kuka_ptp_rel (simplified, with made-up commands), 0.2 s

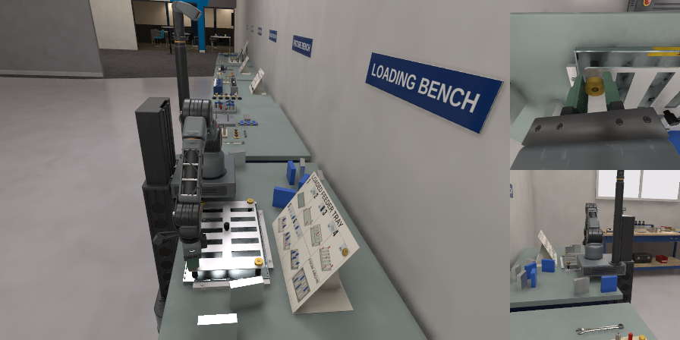R joints 93 46 93 -1 41 -104, 30 -496 78, -1 0 -100, -19 98 0, 27. Torso joints 589. Base. Camera 147 -1170 779, 10 88 -47, 100 -8 4

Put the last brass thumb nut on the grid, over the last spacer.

PTP_REL {A1 -0.05, A2 0.20, A3 -0.40, A4 0.00, A5 0.21, A6 0.05}
GRIP(0.1)
